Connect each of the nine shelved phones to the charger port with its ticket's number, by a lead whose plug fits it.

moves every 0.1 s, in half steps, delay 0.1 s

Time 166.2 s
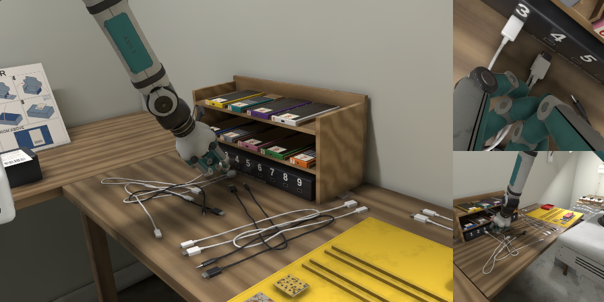C520 R486606512542585533536518409016t500483644i479507589m512517647r511503616l509492614e423465452

Rt500498502
Rt500498502
Rt500498502
Rt500498502
Rt500498502
R501498498t500501499r499495496l502504496
R504500500498504499500t500501499
R506506501497508498500
R507510504495510497500t500501499l502504496
R510510506493512496500
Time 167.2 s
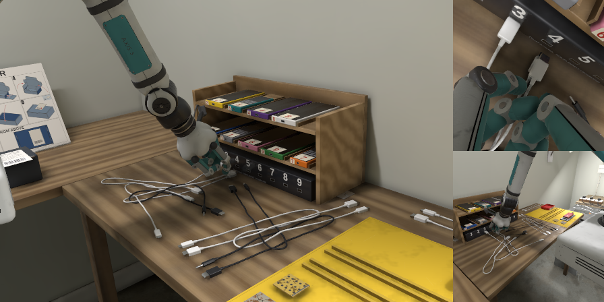C520 R486606512543585531534517407016t500483644i479507589m512517647r511503616l509491615e423466453

R510510506493514496500t500501499
R505512503494510499500r499496496
R504512500496506500500
R504510500
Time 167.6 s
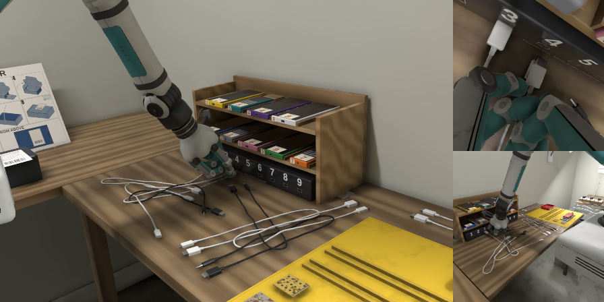C520 R489610514547585522525511404015t500484643i479507590m512517647r511503616l509491615e424471458

R500508500
hold
R499498497
hold
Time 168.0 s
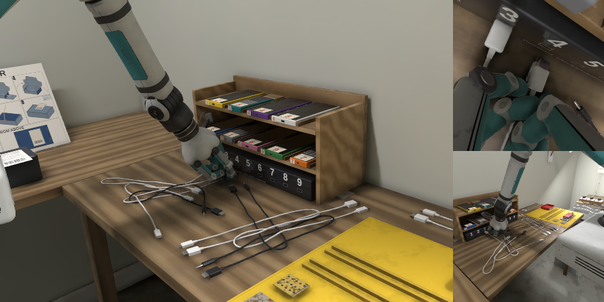C520 R489611514548585521525510404015t500484643i479507590m512517647r511503616l509491615e424472459

hold
Rt500502501m499498500
hold
Rt500502501m499498500
Rt500502501m499498500
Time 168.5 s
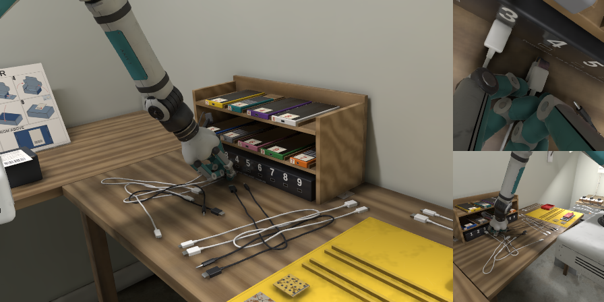C520 R489611514548585521525510404013t500486644i479507590m511515647r511503616l509491615e424472459

Rt500502501m499498500
Rt500502501m499498500
Rt500502501m499498500
Rt500503500m499498500
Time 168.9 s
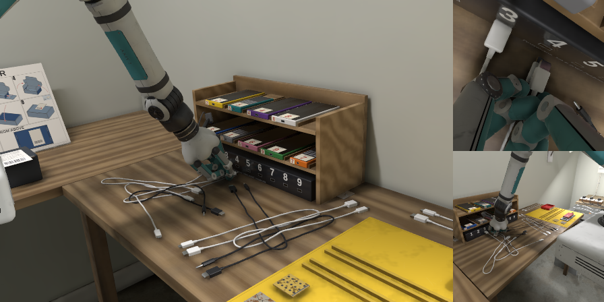C520 R489611514548585521525510404010t500488645i479507590m510514647r511503616l509491615e424472459

Rt500504499m499498500
Rt500506498m499498500
Rt500506498m498498500
hold
